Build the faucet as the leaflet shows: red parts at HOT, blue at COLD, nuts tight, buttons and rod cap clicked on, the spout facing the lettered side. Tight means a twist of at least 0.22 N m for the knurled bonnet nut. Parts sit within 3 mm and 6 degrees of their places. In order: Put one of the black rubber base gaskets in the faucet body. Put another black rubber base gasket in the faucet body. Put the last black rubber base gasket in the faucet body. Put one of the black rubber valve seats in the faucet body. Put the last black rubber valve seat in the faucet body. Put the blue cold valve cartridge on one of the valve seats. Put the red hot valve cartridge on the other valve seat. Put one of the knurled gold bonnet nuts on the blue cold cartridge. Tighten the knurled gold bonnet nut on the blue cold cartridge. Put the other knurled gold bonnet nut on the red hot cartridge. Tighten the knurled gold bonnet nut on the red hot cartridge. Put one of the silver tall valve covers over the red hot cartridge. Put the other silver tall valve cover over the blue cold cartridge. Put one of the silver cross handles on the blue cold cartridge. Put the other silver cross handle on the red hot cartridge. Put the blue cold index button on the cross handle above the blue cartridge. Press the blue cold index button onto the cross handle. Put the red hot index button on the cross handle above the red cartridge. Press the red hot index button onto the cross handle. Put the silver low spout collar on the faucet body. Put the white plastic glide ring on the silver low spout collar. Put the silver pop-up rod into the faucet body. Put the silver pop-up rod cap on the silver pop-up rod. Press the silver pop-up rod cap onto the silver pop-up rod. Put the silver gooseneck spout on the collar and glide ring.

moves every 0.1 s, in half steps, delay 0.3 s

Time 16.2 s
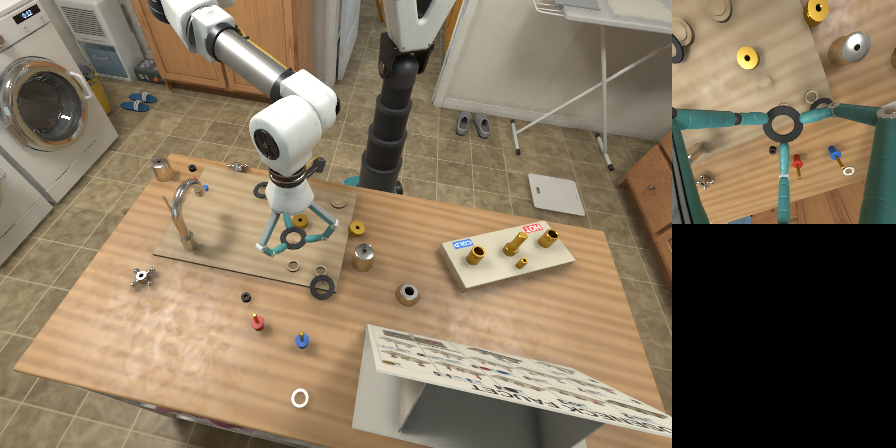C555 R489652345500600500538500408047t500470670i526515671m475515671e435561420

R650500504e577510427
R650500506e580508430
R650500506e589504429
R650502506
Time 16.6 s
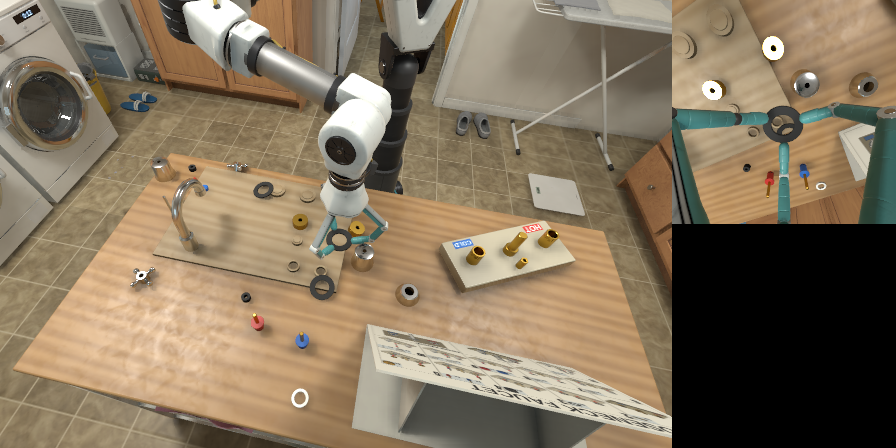C555 R513653345500600500538500408047t500470670i526515671m475515671e445563408

R650502506
R650502506
R650502506498500499500
R650502506e616510450
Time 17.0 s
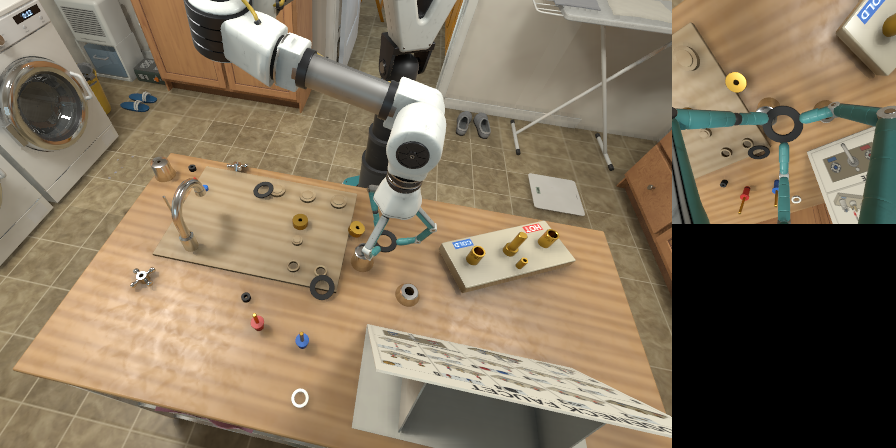C555 R537654346500600500538500408047t500470670i526515671m475515671e459564396

R650502506m502497498
R650502506
R646500505
R637502506
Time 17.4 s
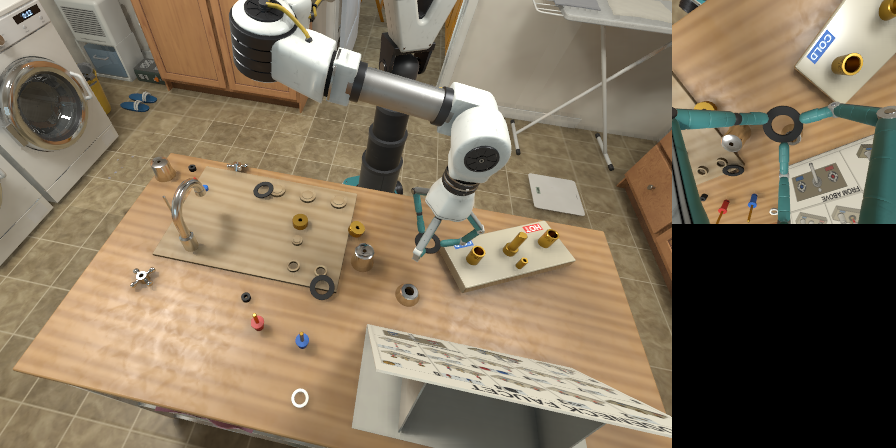C555 R561655346499600500538500407047t500470670i526515671m475515671e477567387

R607512505
R573522506
R537520504e533508498
R514514503
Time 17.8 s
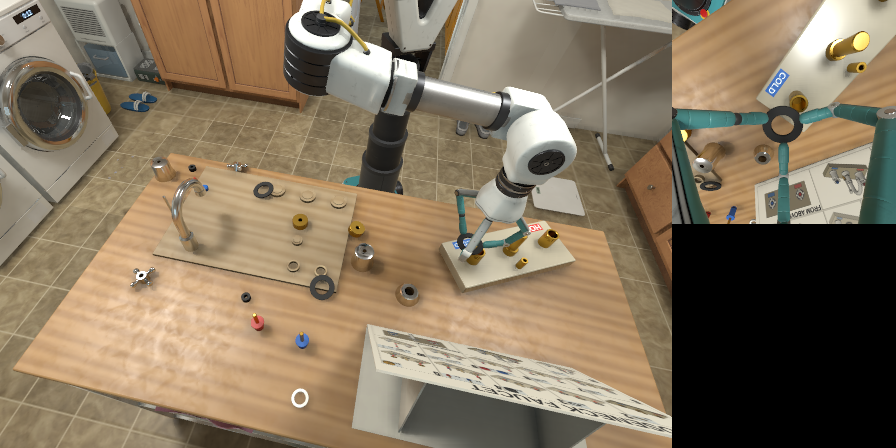C555 R584655346500600500538500407047t500470670i526515671m474514670e497568381

R504506501
hold
hold
hold
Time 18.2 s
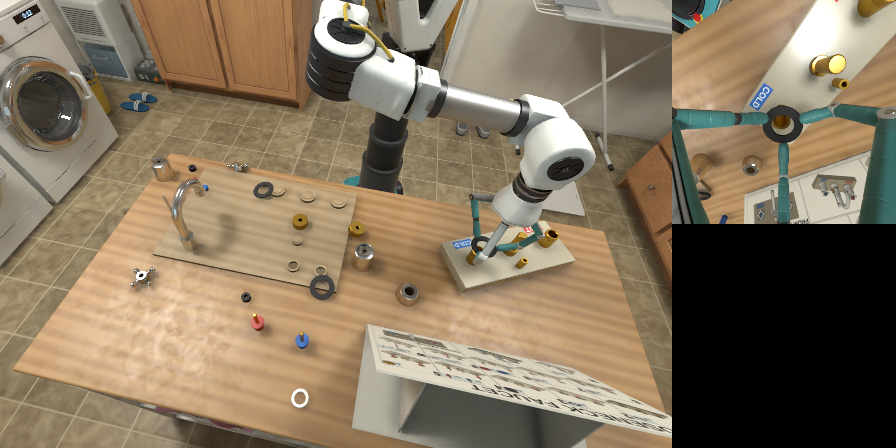C555 R590659346500600499538500408047t500470670i526515671m474514670e506570380

hold
R501500503
hold
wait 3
R499508504502500501500
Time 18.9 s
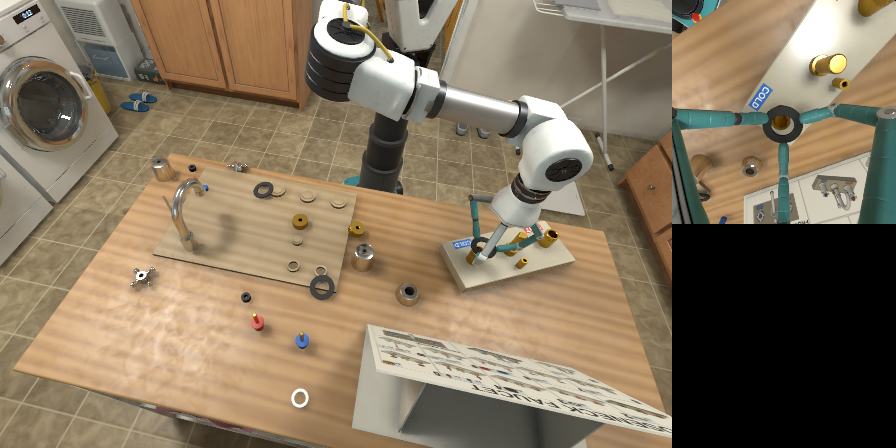C555 R590659346500600499538499408047t500470670i526515671m474514670e506570380

R496520505504500501500
R494526504
R497528503
R499532502
R501540503i497496499m503498500
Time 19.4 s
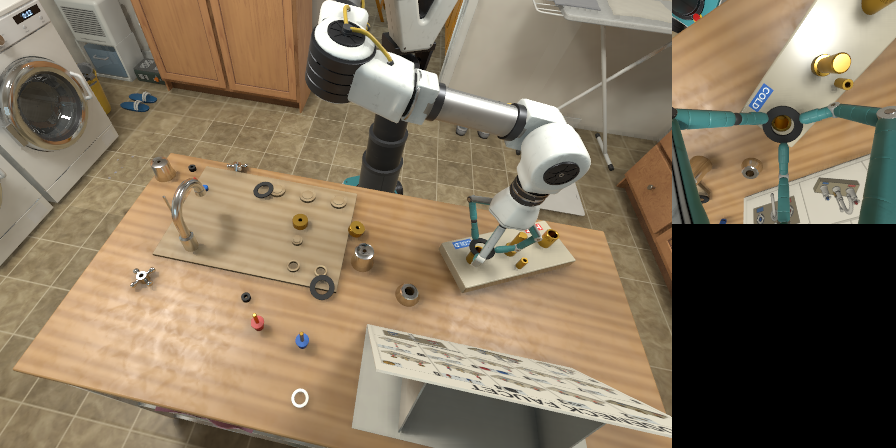C555 R590661346500600501538501407047t500470670i526515671m474514670e506571380

R501546503
R501546503
R501532503
hold
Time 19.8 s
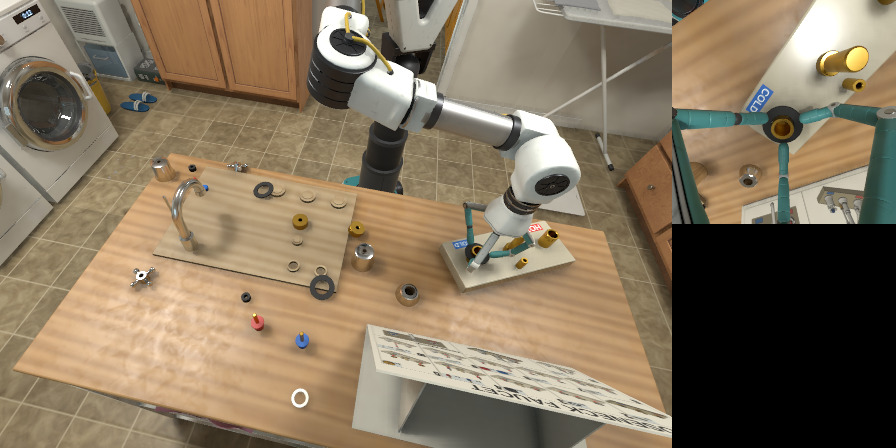C555 R589667346499600501538501408047t500470670i526515671m475514671e507574381

hold
hold
R501498503
hold
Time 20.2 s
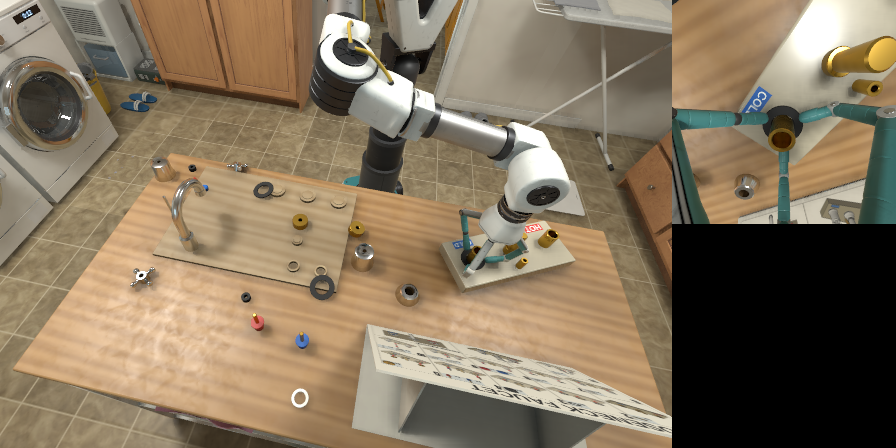C555 R589672346499600501538501408046t500470670i526514671m475514671e508577381

hold
R501490503t500503499i497498498m501498499
R501482503t500501500i499499500m501499500
R501476503t500499502i500500502m500500502
R501478503t500498505i501501505m499501505
R501484503t500497507i502501507m498502507
R501486503t500497507i503502506m497502506
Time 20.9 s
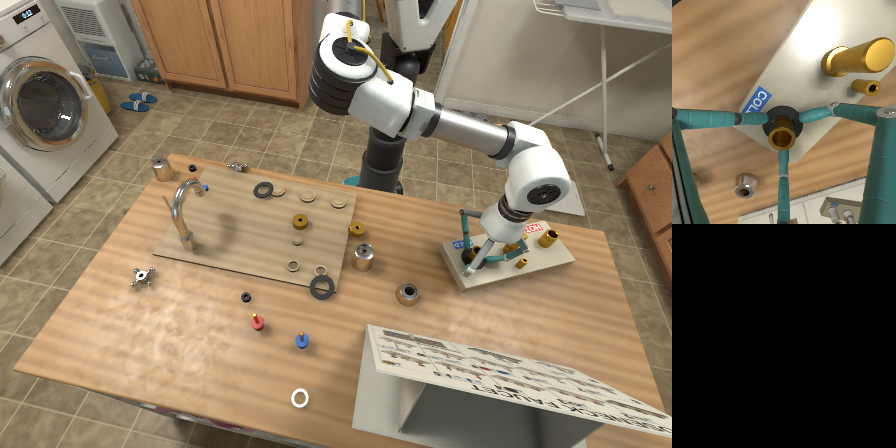C555 R589671346500600501538501408046t500470670i526514671m475514671e508577381

R501474503i502502504m497502504
R500458504t500499502e493474497
R500438504
R503426503t500499500
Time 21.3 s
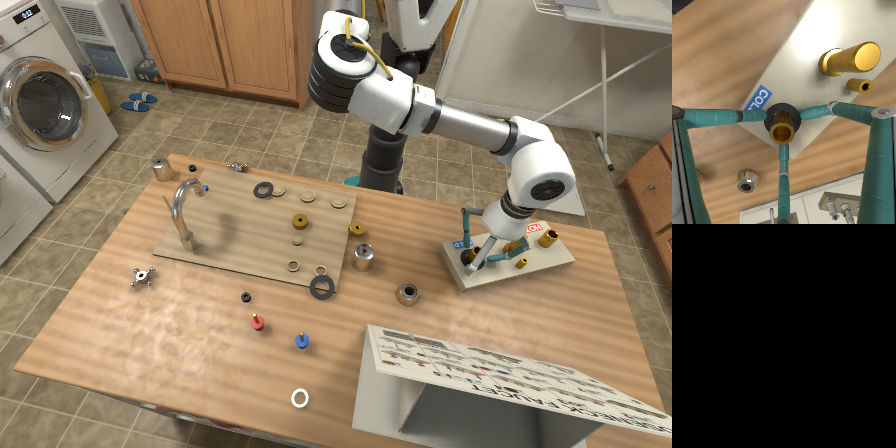C555 R589669346500600501538501408053t500466679i529516678m472516679e507576381

R501430503m499500500
R501440503
R501462503
hold
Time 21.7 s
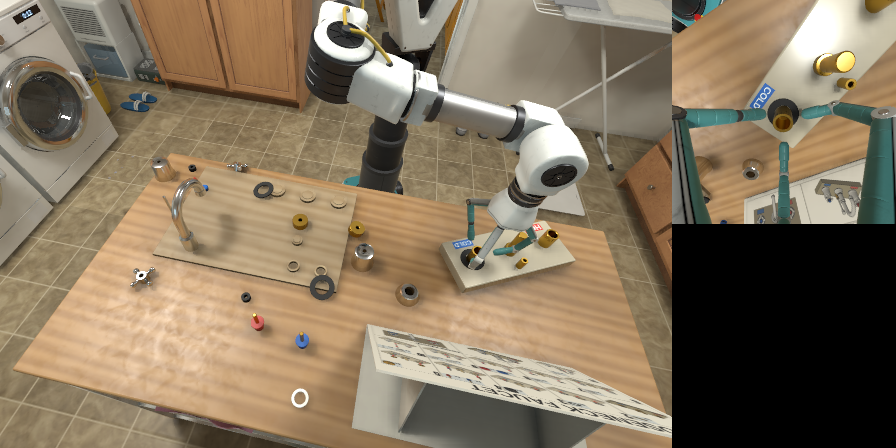C555 R590660346500600501538501408056t500465679i530517680m471517680e506571380

R501492503
hold
hold
hold
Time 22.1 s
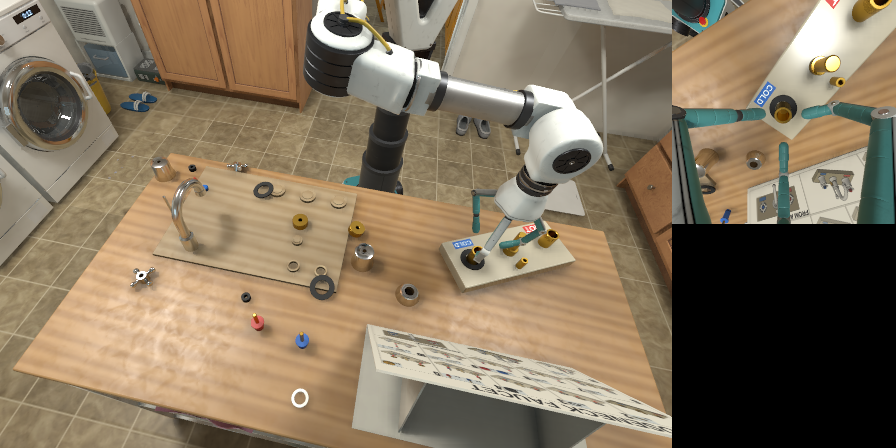C555 R589654346500600501538501408057t500465679i530517680m470517680e505568380

hold
hold
R501500503
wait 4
Rt500497502i503502502m497502502
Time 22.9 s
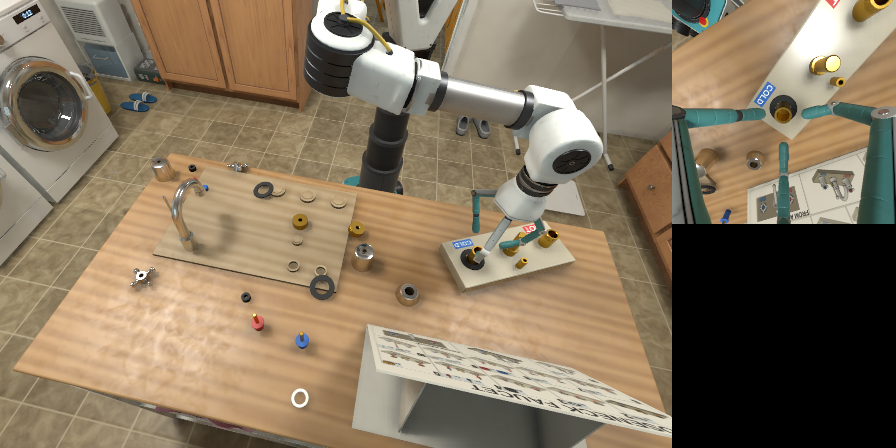C555 R589654346499600501538501408057t500465679i530517680m470517680e505568380

Rt500483512i515509512m486509512
Rt500461519i533520519m467520519
Rt500451517i542524517m458524517
Rt500460507i535520507m464520507
Rt500480501i521512501m479512501
Rt500492499m492505499
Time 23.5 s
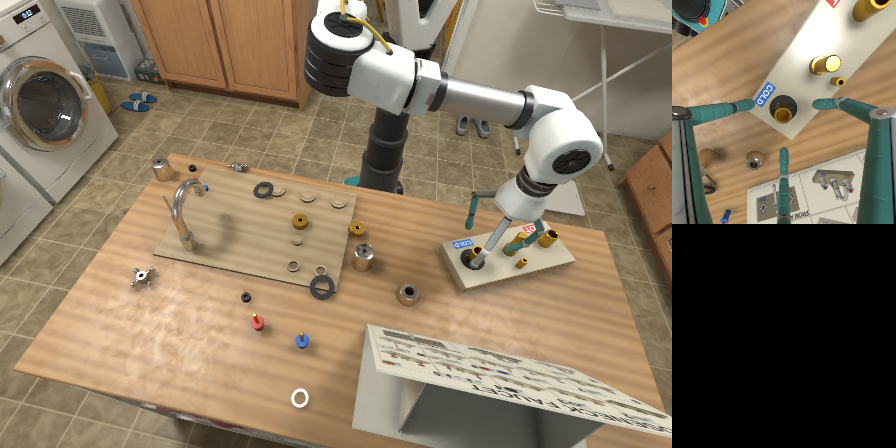C555 R589654346499600501538501408115t500435696i555532696m445532696e505568380

hold
hold
R481490499503504499500t500506500i495497500m505497500
R462486494504508500500t500512500i490494500m510494500
R440488488506512500500t500512500i490494500m510494500
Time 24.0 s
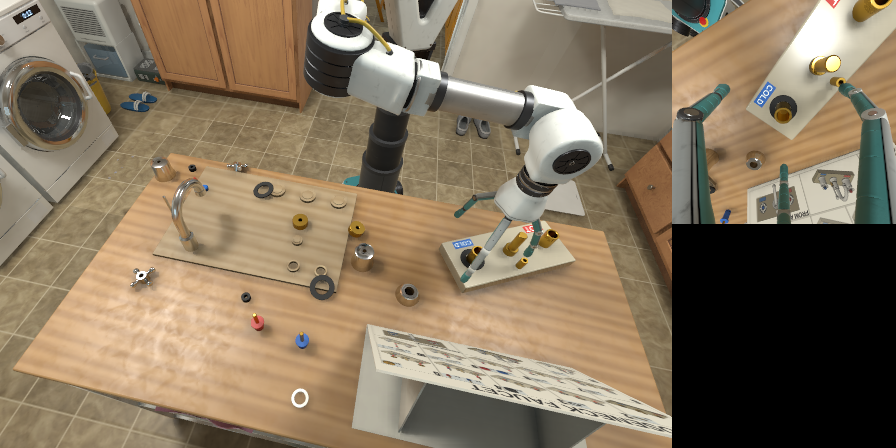C555 R589654346499600501538501408175t500404699i584548700m417548700e505568380

R428496485506514500500t500512500i490495500m509494500
R421504483508516501500t500512500i490495500m510494500e445496509
R417506483508518501500t500512500i490495500m510495500
R417506481507518503500t500512500i491494500m510495500
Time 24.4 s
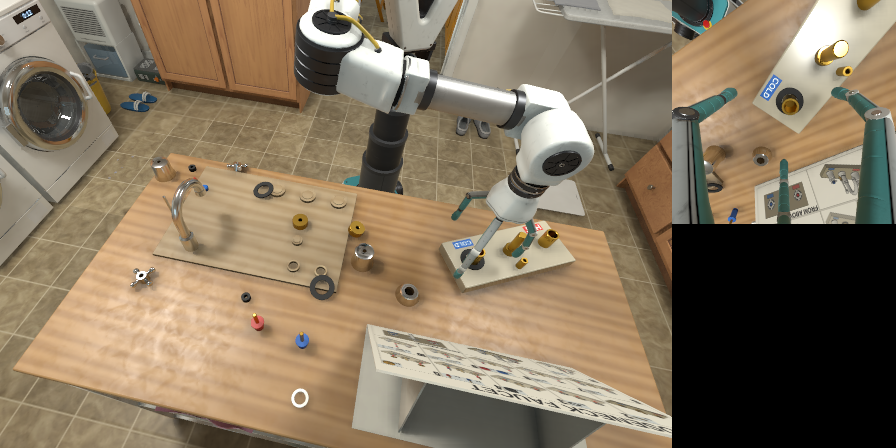C555 R583652345500600503534503406155t500417699i573542700m427542700e501567380

R417506481507518503500t500512500i491494500m510495500
R417506483507518503500t500512500i491494500m510494500
R415506482508516501500t500512500i490494500m510494500
R417504483508516501500t500512500i490494500m510494500
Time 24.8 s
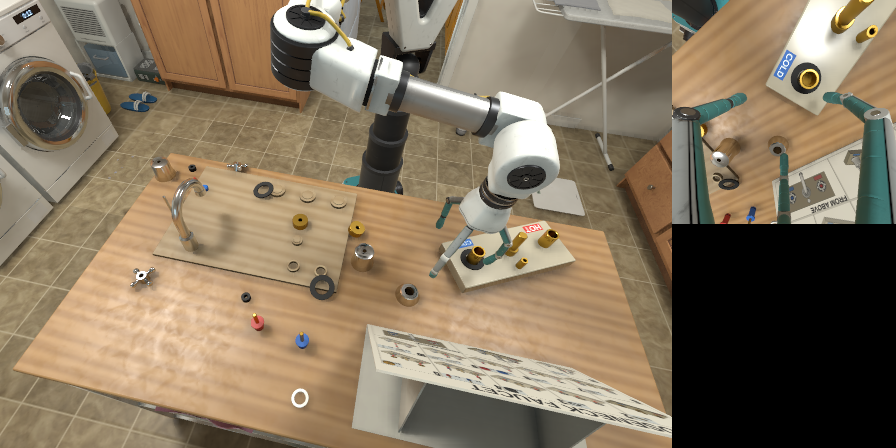C555 R570654342500600508525507403126t500432700i561536700m439535700e492567382

R417506483508516501500t500512500i490494500m510494500
R417506481508518501500t500512500i490494500m510494500e461498513
R417506481508518501500t500510500i490494500m510494500
R417506481508518501500t500505500i490494500m509495500
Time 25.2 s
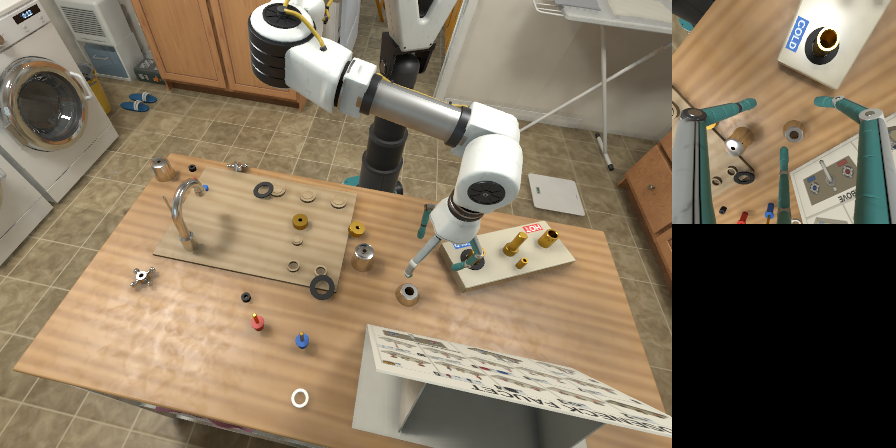C555 R556655339500599512516512402096t500448700i549528700m452528700e484568384

R417504483507518503500t500503500i496498500m504497500
R417506483507516503500t500501500m501500500
R417506483507516503500t500507499i494497499m506496499
R417506483508516501500t500501500i498499500m502499500
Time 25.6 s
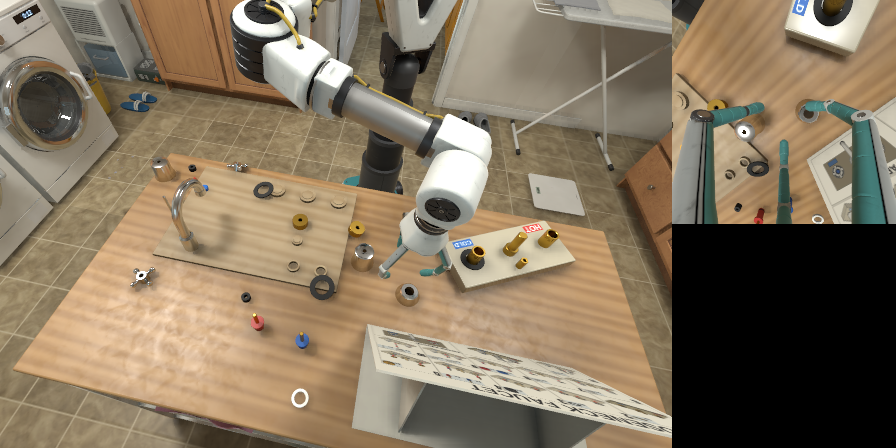C555 R543656336501599517506517402071t500459700i537521700m464521700e477567387

R417506483508518501500t500505499i493496499m507496499
R417506483508518501500t500497500i501501500m498501500e482500508
R417506483508518501500e484498509
R415504482507516503500
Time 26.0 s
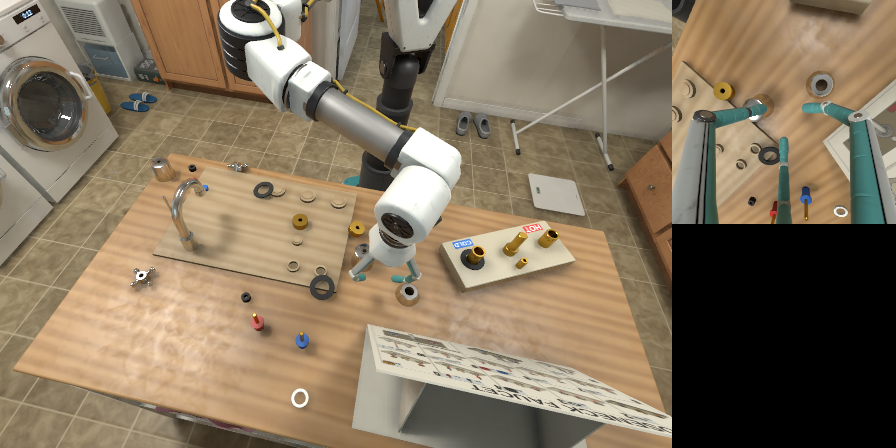C555 R529658334502598521497521402063t500463699i533519699m468519699e472568389

R417504481507516503500
R417506483507516503500
R420508484508516501500
R434518488506514500500
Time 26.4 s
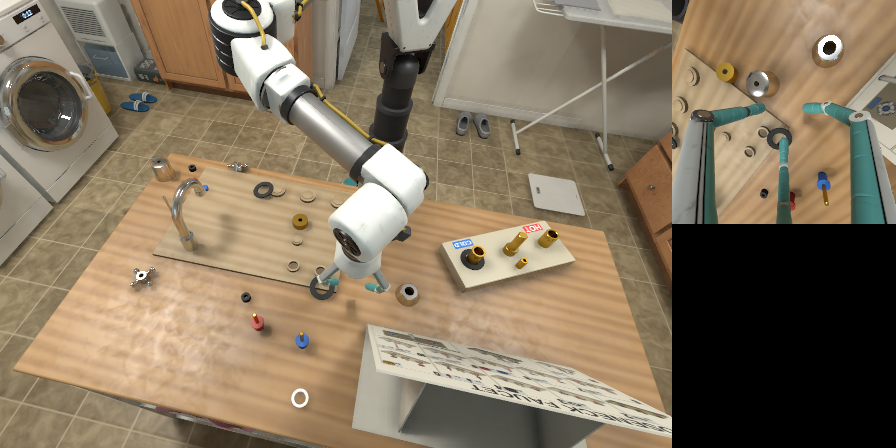C555 R516659331504597526487526404065t500461699i534520699m466519699e469568391

R452526492504510501500
R474524496
hold
hold
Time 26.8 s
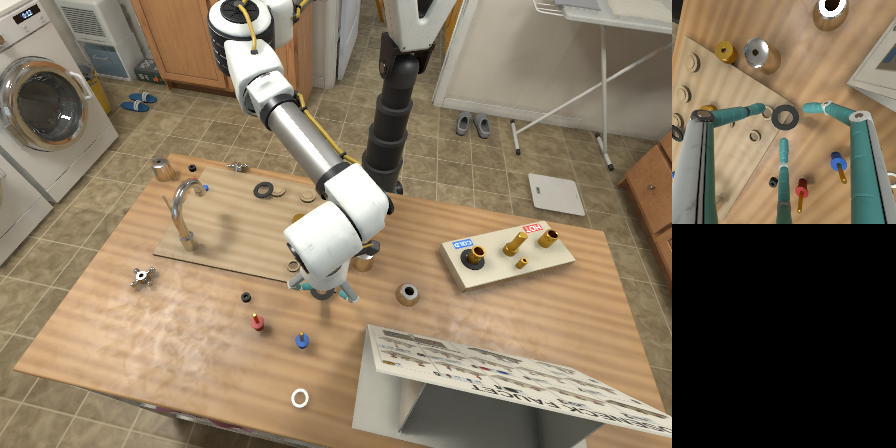C555 R503661328506595529479530407065t500461699i534520699m466519699e468569392

hold
hold
R498520510
R496540516
R495550519
